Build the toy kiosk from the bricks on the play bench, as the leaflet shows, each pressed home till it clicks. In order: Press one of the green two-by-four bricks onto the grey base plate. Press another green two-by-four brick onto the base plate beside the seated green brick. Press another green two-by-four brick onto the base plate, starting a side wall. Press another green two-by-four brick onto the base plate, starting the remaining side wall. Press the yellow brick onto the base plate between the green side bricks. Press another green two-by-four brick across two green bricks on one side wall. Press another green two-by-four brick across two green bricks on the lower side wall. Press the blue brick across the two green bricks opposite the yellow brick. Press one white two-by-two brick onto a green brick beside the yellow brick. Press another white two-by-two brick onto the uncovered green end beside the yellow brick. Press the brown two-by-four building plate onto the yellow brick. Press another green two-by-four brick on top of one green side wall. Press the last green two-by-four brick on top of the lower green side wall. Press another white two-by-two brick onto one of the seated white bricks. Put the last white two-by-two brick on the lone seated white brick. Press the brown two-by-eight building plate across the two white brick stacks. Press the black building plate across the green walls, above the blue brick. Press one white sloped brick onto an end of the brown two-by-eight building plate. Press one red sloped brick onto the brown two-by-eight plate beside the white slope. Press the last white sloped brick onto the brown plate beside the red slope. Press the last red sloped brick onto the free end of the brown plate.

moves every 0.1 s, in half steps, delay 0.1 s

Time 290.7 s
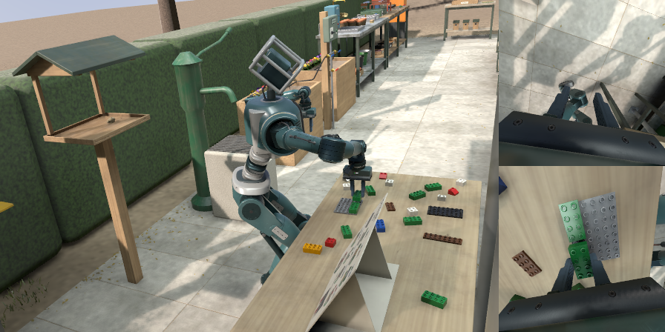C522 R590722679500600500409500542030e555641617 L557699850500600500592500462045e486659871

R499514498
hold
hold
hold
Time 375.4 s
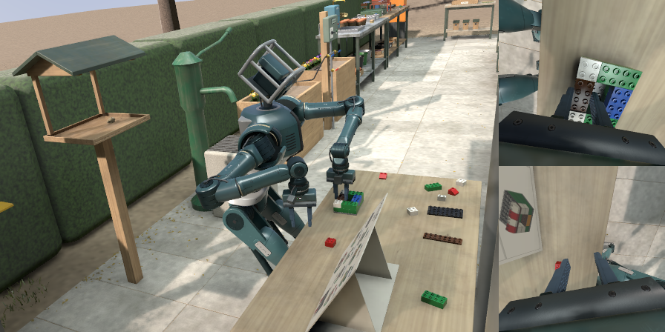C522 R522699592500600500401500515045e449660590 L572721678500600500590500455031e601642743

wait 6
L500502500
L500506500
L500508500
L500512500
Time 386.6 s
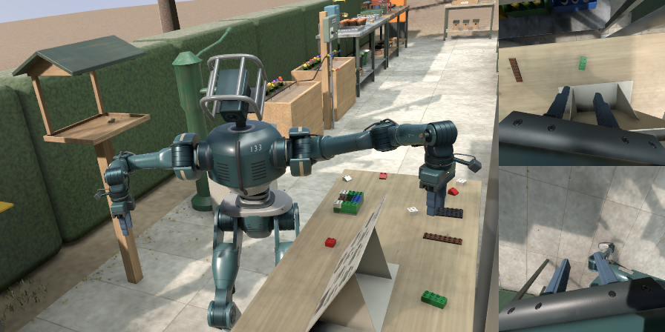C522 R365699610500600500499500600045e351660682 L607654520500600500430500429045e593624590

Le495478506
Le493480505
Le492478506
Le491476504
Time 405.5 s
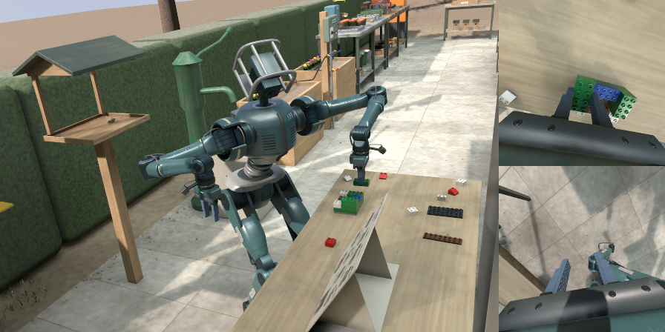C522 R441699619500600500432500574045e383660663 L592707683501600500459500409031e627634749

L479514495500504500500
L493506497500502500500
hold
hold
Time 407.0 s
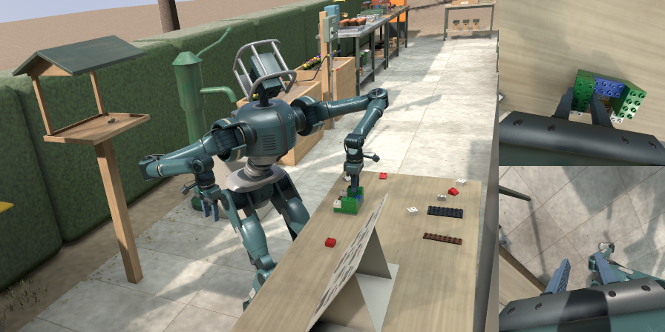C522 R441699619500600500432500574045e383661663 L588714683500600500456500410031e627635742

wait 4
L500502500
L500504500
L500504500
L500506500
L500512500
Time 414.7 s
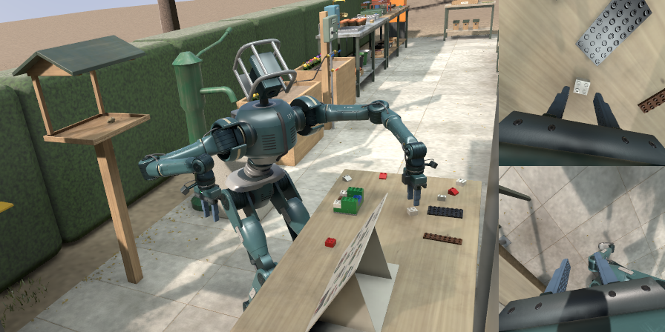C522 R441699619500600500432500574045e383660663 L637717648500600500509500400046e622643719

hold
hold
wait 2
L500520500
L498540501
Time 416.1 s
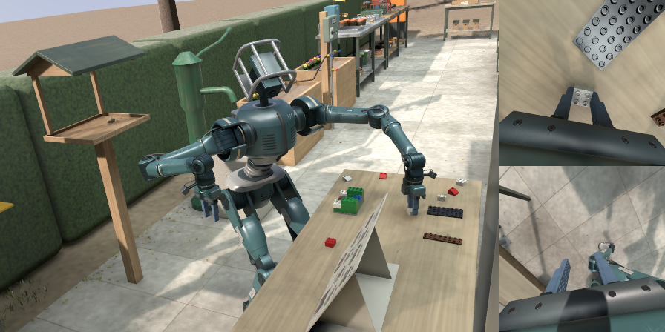C522 R441699619500600500432500574045e383660663 L637727648500600500508500400031e621647717

hold
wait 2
L500472500
L493446505
L464434523500508500500
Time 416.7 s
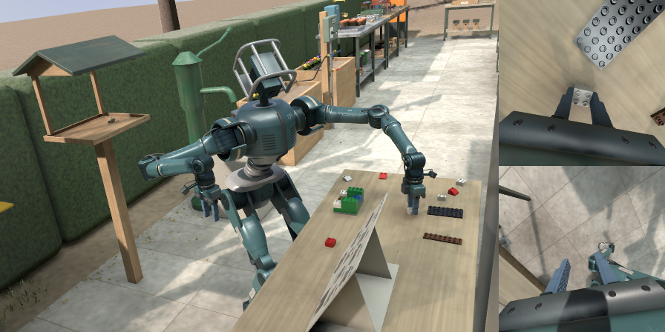C522 R441699619500600500432500574045e383660663 L637725648500600500508500400031e622646718

L432440543500518500500
L406456561500524500500
L388474574501528502500e514468568
L382482578501530502500e509474557
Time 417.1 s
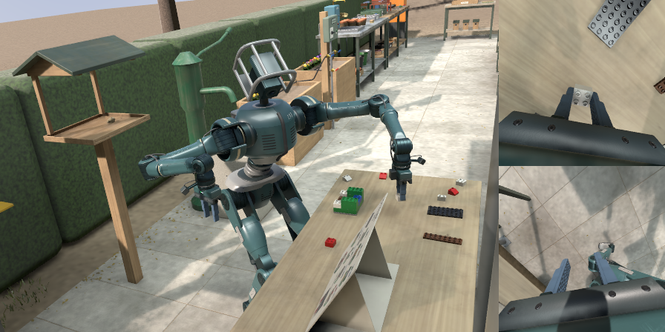C522 R441699619500600500432500574045e383660663 L624713656501600500497500400031e625637729

L380482577501530502500
L379484578501530502500
L380484577501530502500
L391486572501528502500e498488511
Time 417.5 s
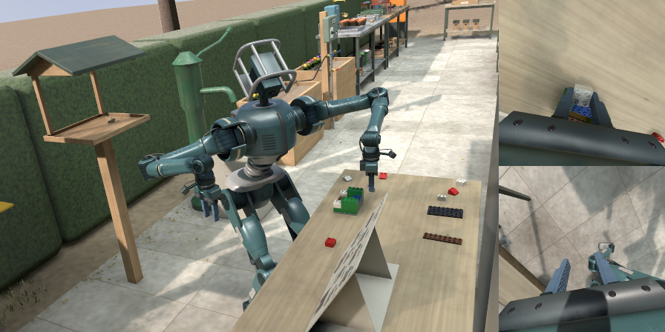C522 R441699619500600500432500574045e383660663 L599709673501600499475500403031e627633740

L406492561501524502500e497488500
L431506544501516502500e498494490
L460516526501510502500
L481514511
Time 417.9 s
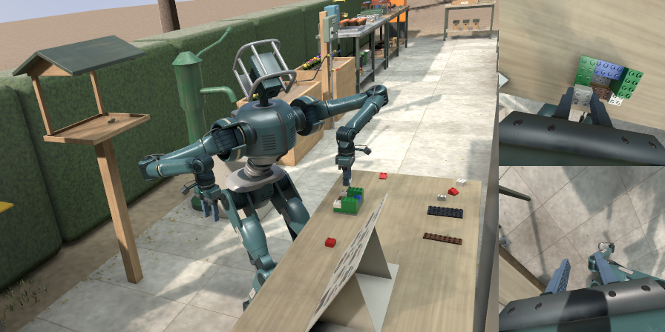C522 R441699619500600500432500574045e383660663 L579708686501600499458500409031e626631741

hold
hold
hold
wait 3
L500516500
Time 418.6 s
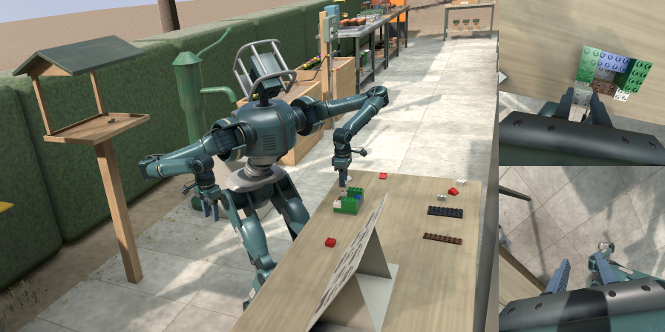C522 R441699619500600500432500574045e383660663 L577709688500600500457500410031e626632740

L500530500500502500500
L502526499
L502514499
L500506500
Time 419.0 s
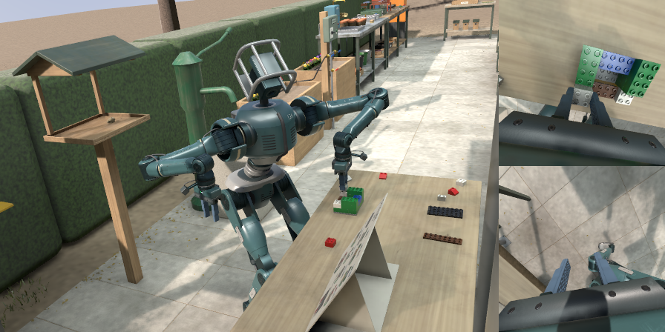C522 R441699619500600500432500574045e383660663 L577714688500600500456500410031e626634738

hold
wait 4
L502502499
L503504500
L503506500
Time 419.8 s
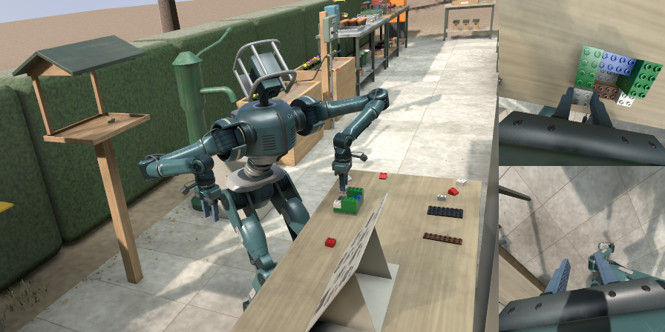C522 R441699619500600500432500574045e383660663 L577715688500600500456500410031e627634738

L500506500
L500512500
L500516500
L500520500
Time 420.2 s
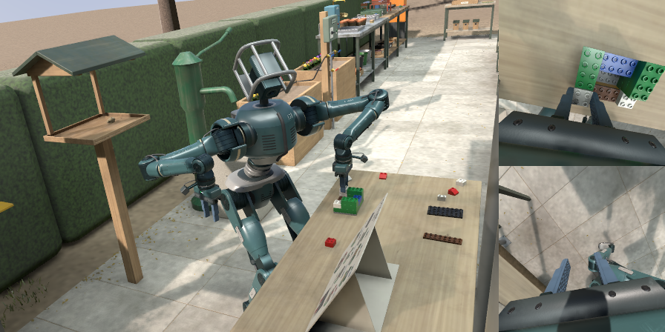C522 R441699619500600500432500574045e383660663 L577716688500600500456500410031e627635738

L500522500
hold
hold
hold
L500512500
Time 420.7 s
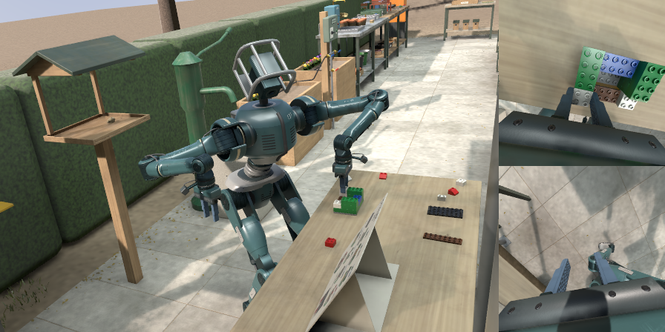C522 R441699619500600500432500574045e383660663 L577717688500600500456500410031e627636738

L500504500500500500512
L500502500
L500500500
hold
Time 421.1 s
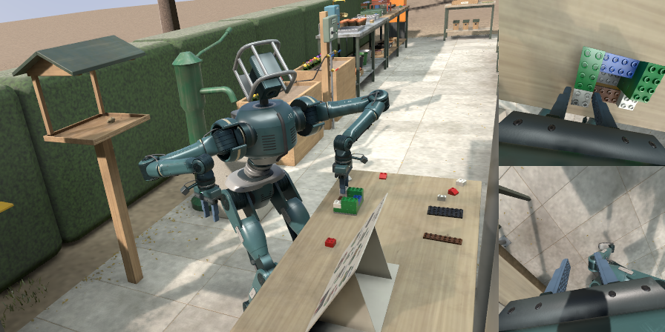C522 R441699619500600500432500574045e383661663 L577717688500600500456500410043e627636738

L500494500
L501474502
L508454504500496500500
L539452521500486500500
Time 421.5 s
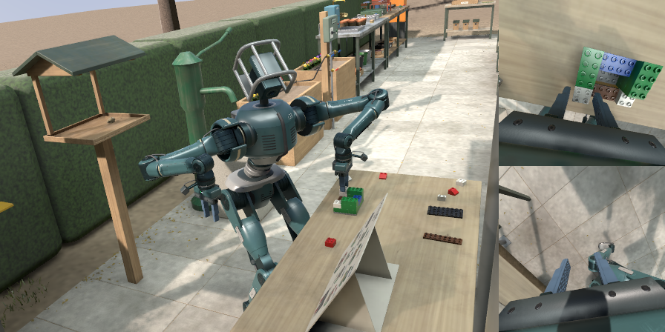C522 R441699619500600500432500574045e383660663 L577713688500600500456500410043e627635739

L574464543501474502503e502500611
L599486557501464502500e496520633
L611502564500460500500e483538636
L618510566502460499500
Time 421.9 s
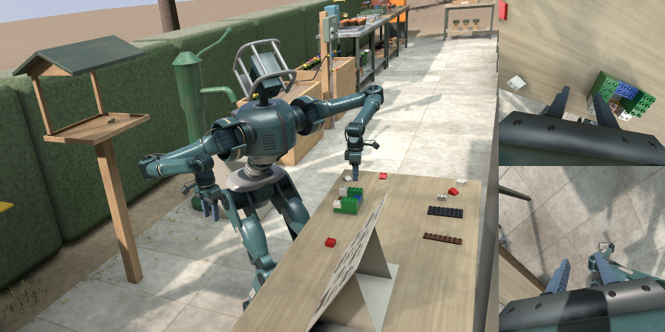C522 R441699619500600500432500574045e383660663 L594707697500600500476500403046e627635760

L619512568502460499500
L618512566502458499500
L618510566502458499500
L620510567500458497500
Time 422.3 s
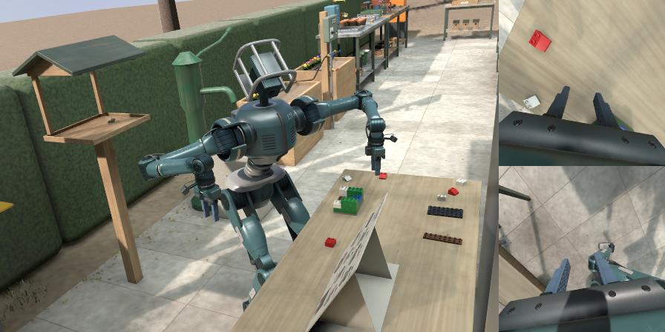C522 R441699619500600500432500574045e383660663 L620709711499600500507500400046e620645785

L620510567500458497500
L620510567502460499500
L619510565502460499500
L619510565502458499500
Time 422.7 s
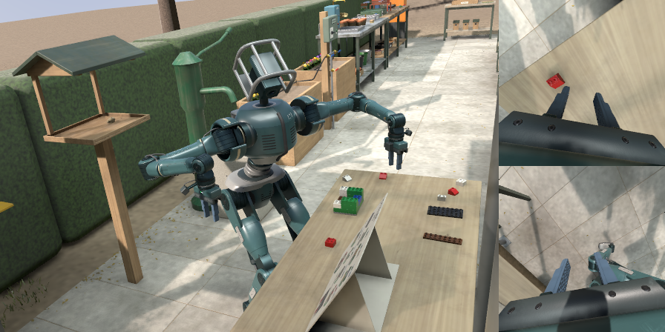C522 R441699619500600500432500574045e383660663 L645711726499600500537500407046e614650794

L622512566502458499500
L622510566502458496500
L619508565502458496500
L610508559500462497500
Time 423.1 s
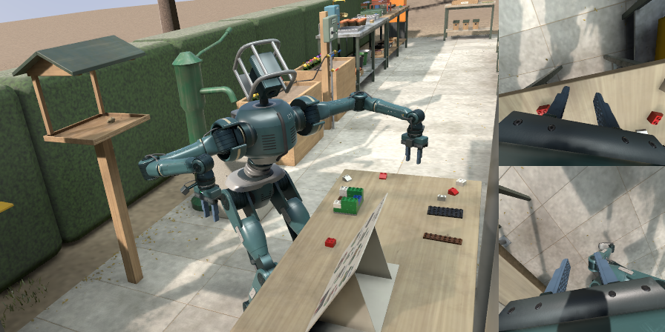C522 R441699619500600500432500574045e383660663 L671713740499600500564500423046e616649792

L599508550500468497500
L575506538500476497500
Re498500501 L553502526503482498500e519488455
L528500512
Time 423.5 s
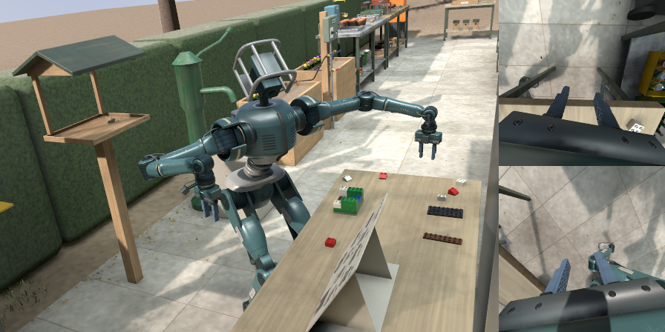C522 R441699619500600500432500574045e383660663 L689715750499600499579500439046e621646782

L513498501500498497500
hold
hold
B501500499
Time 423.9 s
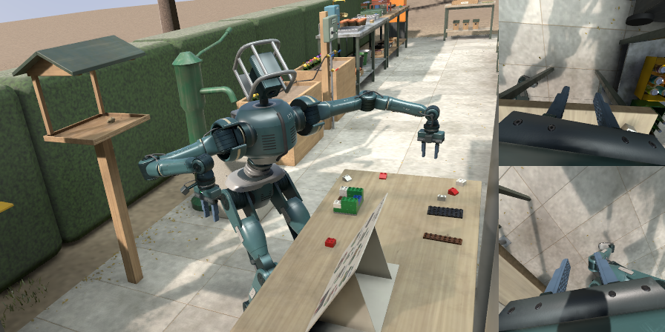C522 R441699619500600500432500574045e383660663 L692714751500600500581500441046e623645778

B503504489
B508512472
B513520455
B516524445
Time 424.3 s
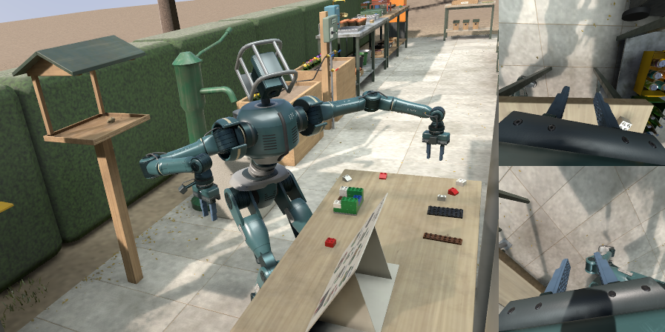C522 R440700621500600500435500576045e383660668 L695714744501600500578499438046e627645773

B516525442
B515522447
L498500501 B511517460
B506509479
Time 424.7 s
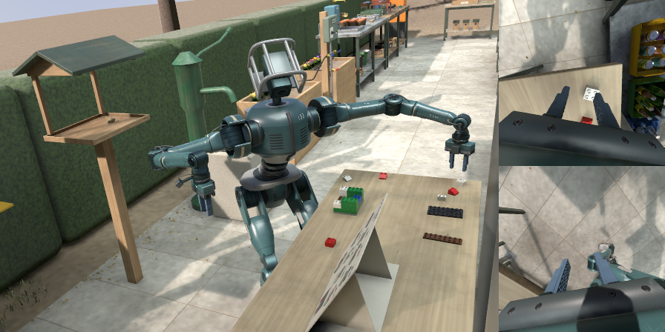C522 R435699633500600500450500587045e387660687 L708715707500600500566500425046e645645751

hold
hold
hold
hold
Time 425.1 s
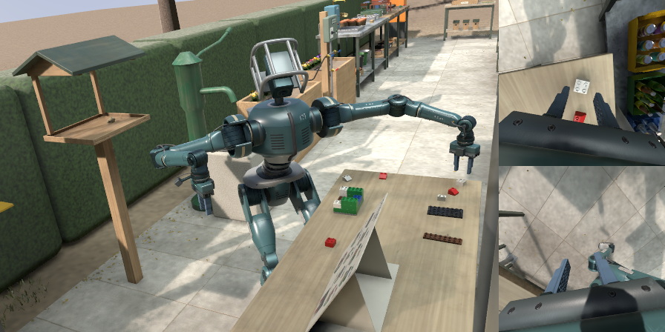C522 R435699634500600500452500588045e388660691 L709714703500600500564500423046e649645745

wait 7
L501500502
hold
hold
hold
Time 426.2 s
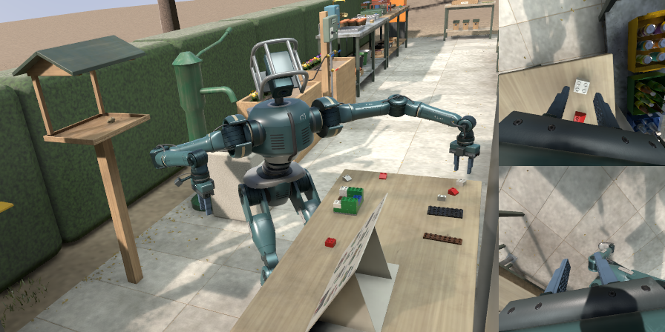C522 R435699634500600500452500588045e388660691 L709715703500600500564500423046e649645745

L497530500
L497558500500502500500
L498558501
L500542500
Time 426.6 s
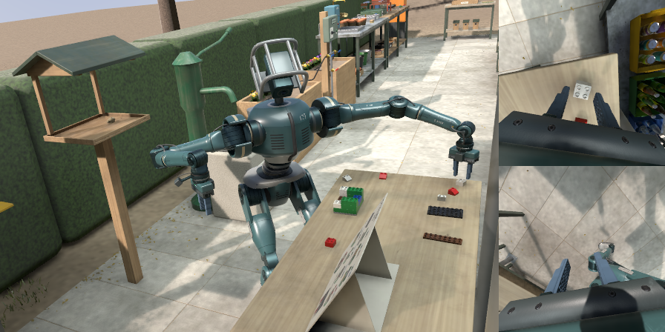C522 R435699634500600500452500588045e388660691 L709722703500600500563500423046e649646744

L499526498
L500514500500500500460
L500506500500500500460
L500500500500500500460
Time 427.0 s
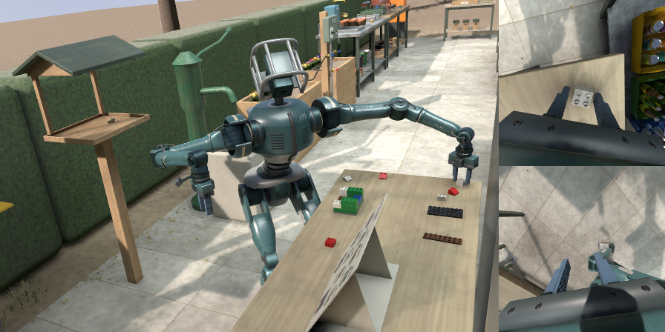C522 R435699634500600500452500588045e388660691 L709728703500600500563500423041e649648742

L500500500500500500464
hold
hold
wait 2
L499472498
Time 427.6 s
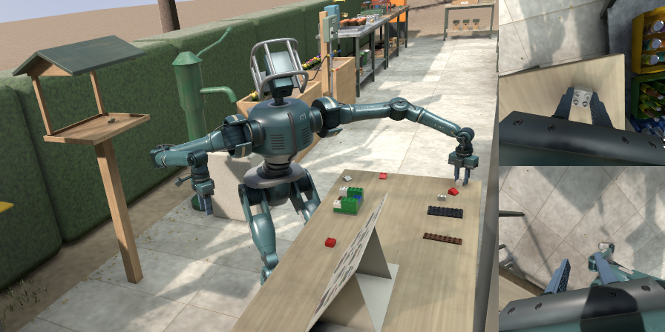C522 R435699634500600500452500588045e388660691 L709728703500600500563500423031e649648742

L493446497500502500500
L461436490500508500500
L425444480500518500500
L394462472500524500500
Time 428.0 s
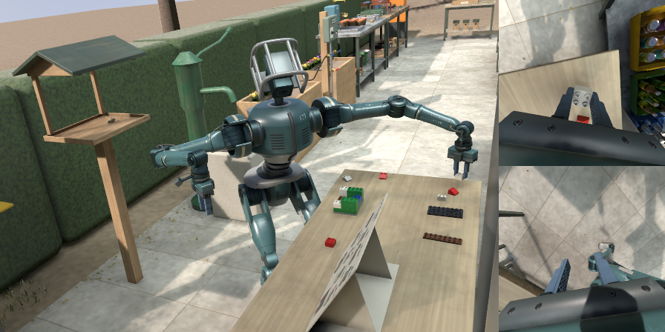C522 R435699634500600500452500588045e388660691 L705719702500600500561500421031e648646748

L374482467501528502500
L365492465500530503500
L363494465500532503500
L361494466501532502500
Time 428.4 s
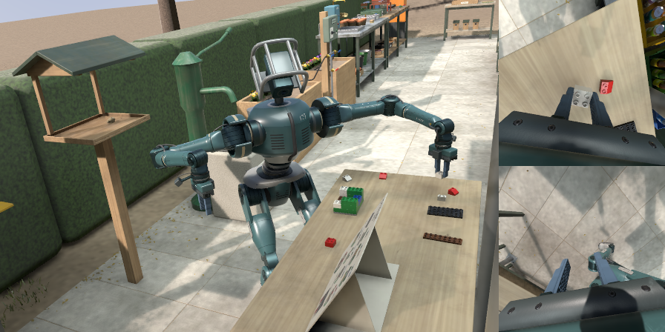C522 R435699634500600500452500588045e388660691 L680713695501600500544499410031e645649762

L363494465501532502500
L363494465501532504500
L363494465501532504500
L363494465501530502500
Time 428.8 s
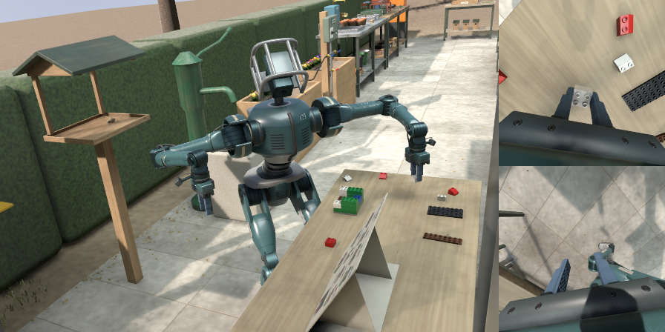C522 R435699634500600500452500588045e388660691 L651711688501600500522499402031e644649763

L363494465501530502500
Re500502500 L363494465501532504500e520476417
L361494463501532504500
L364494463501530502500
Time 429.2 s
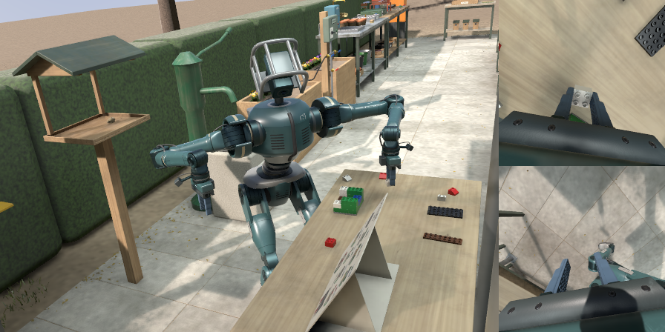C522 R435699634500600500452500588045e388660691 L621709680501600500498500400031e648646750

L363496465501530502500
L360494464501532502500e483464343
L363494465501532502500e466466340
L372496468501528502500e452476352
